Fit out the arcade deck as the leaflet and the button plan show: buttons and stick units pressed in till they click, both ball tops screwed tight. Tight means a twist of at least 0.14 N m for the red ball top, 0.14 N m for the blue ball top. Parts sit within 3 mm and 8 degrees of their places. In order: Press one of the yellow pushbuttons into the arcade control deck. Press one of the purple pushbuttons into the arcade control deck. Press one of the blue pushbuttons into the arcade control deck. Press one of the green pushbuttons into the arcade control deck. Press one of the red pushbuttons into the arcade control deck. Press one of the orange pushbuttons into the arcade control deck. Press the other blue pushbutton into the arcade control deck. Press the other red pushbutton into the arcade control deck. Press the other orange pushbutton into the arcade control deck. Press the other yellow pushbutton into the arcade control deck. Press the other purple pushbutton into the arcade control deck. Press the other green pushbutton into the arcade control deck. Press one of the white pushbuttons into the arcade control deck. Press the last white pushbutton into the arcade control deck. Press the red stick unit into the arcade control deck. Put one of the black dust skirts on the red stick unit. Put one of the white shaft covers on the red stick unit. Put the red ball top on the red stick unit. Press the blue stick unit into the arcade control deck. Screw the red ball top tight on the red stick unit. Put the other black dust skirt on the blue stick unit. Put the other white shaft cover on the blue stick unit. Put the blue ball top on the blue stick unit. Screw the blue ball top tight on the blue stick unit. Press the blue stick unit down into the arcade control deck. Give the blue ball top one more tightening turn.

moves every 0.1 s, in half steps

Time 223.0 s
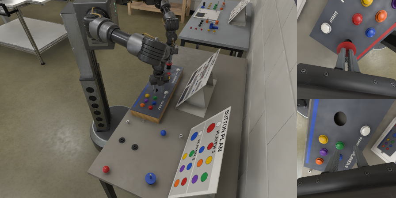C545 R512702464501600500597500523038e500600414 L536702550500600500400500493008e520604601

R441498393e387516399
R444500400e389512414
R455500419e407506434
R469500446e439498461
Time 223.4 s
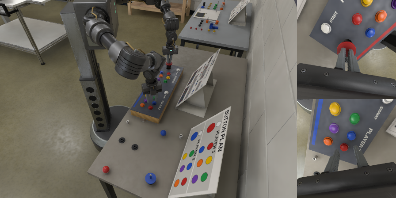C545 R501702445500600500597500523038e479601397 L536702550500600500400500493008e520604601

R486500473e469504483
R496500491
hold
hold
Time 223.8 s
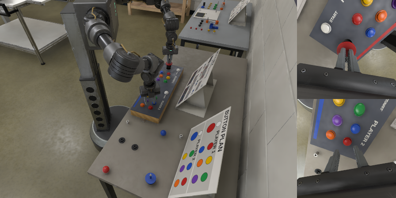C545 R500702441500600500597500523038e475602395 L536702550500600500400500493008e520604601

hold
L497500499
L497502497
hold
